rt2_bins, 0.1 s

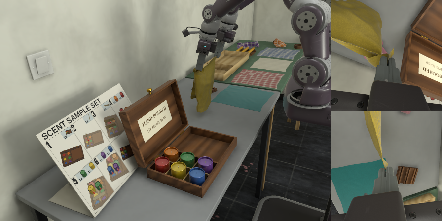R 492 -84 285, 25 8 -96, 97 0 25, 1. L 491 126 289, 26 0 -97, -26 96 -7, 2. Base. Camera 16 1147 650, 48 -75 -45, -85 -52 -6

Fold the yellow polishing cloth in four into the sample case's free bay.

0 128 128 128 128 128 128 255 128 128 128 128 128 128 249 128 128 128
